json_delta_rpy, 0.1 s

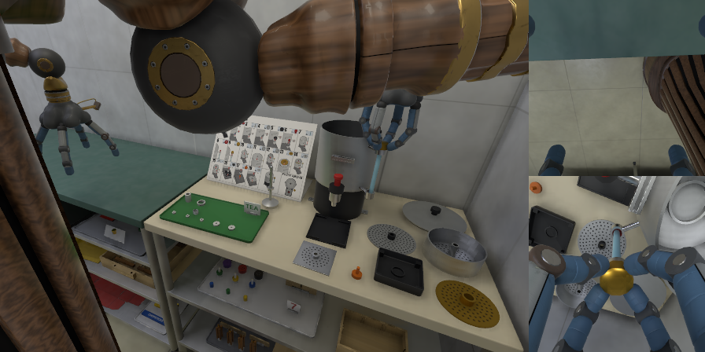R 611 -440 302, -1 0 -100, 91 -41 -1, 29, tips 0 -24 178, 24 0 178, 0 25 178, -25 0 178. L 354 474 189, 1 0 -100, 68 -74 0, 195, tips 0 110 179, 110 0 179, 0 -110 179, -110 0 179. Base. Camera -147 -403 548, 82 34 -46, 39 -92 2

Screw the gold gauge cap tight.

{"right": {"rotation": {"roll": 0.0, "pitch": -0.3, "yaw": -8.5}, "grip": 0.07}}
